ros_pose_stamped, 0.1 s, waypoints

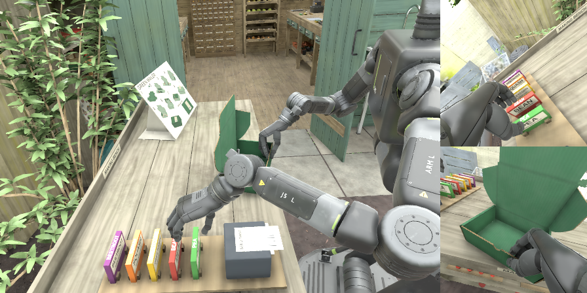R 385 -25 921, -7 41 -91, 99 17 0, 0, tips 16 39 124, 21 52 126, 3 50 125, -13 48 122, -28 49 109. L 502 449 987, 13 4 -99, -94 -30 -14, 44, tips 15 -18 124, 21 -76 125, 4 -77 125, -12 -77 122, -28 -79 109. Base. Camera 261 903 1519, 28 -81 -51, -95 -29 -5
right_pose: {position: {x: 0.3854, y: -0.0255, z: 0.9206}, orientation: {x: -0.631, y: -0.746, z: -0.139, w: 0.164}}
right_gripper: {position: 0.0000}
right_thumb: {thumb_x: 0.0155, thumb_y: 0.0392, thumb_z: 0.1239}
right_index: {index_x: 0.0209, index_y: 0.0516, index_z: 0.1256}
right_middle: {middle_x: 0.0025, middle_y: 0.0497, middle_z: 0.1247}
right_ring: {ring_x: -0.0134, ring_y: 0.0476, ring_z: 0.1216}
right_little: {little_x: -0.0279, little_y: 0.0487, little_z: 0.1087}
left_pose: {position: {x: 0.5019, y: 0.4492, z: 0.9875}, orientation: {x: -0.807, y: 0.587, z: -0.041, w: 0.054}}
left_gripper: {position: 0.0438}
left_thumb: {thumb_x: 0.0147, thumb_y: -0.0176, thumb_z: 0.1243}
left_index: {index_x: 0.0208, index_y: -0.0763, index_z: 0.1249}
left_middle: {middle_x: 0.0041, middle_y: -0.0766, middle_z: 0.1249}
left_ring: {ring_x: -0.0123, ring_y: -0.0774, ring_z: 0.1217}
left_little: {little_x: -0.0277, little_y: -0.0788, little_z: 0.1091}
base: {forward: 0.0000, left: 0.0000, turn_left: 0.000}

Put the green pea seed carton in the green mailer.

right_pose: {position: {x: 0.3826, y: -0.0283, z: 0.9217}, orientation: {x: -0.631, y: -0.745, z: -0.140, w: 0.164}}
right_thumb: {thumb_x: 0.0191, thumb_y: 0.0762, thumb_z: 0.1030}
right_index: {index_x: 0.0187, index_y: 0.0291, index_z: 0.1141}
right_middle: {middle_x: 0.0047, middle_y: 0.0403, middle_z: 0.1197}
right_ring: {ring_x: -0.0110, ring_y: 0.0417, ring_z: 0.1189}
right_little: {little_x: -0.0280, little_y: 0.0487, little_z: 0.1087}
left_pose: {position: {x: 0.4989, y: 0.4460, z: 0.9907}, orientation: {x: -0.804, y: 0.590, z: -0.040, w: 0.057}}
left_gripper: {position: 0.0429}
left_thumb: {thumb_x: 0.0148, thumb_y: -0.0177, thumb_z: 0.1243}
left_index: {index_x: 0.0207, index_y: -0.0765, index_z: 0.1249}
left_middle: {middle_x: 0.0041, middle_y: -0.0761, middle_z: 0.1248}
left_ring: {ring_x: -0.0123, ring_y: -0.0772, ring_z: 0.1217}
left_little: {little_x: -0.0276, little_y: -0.0791, little_z: 0.1092}
base: {forward: -0.0003, left: -0.0009, turn_left: 0.002}
